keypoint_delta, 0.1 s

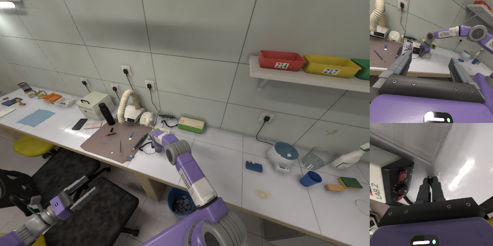R -201 872 572, -7 99 12, 23 14 -96, 11. L -427 609 218, 58 7 81, 81 -20 -55, 94. Camera 906, 0 71 71, 100 0 0

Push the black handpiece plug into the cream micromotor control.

R507501504492501489493499512 L500500500
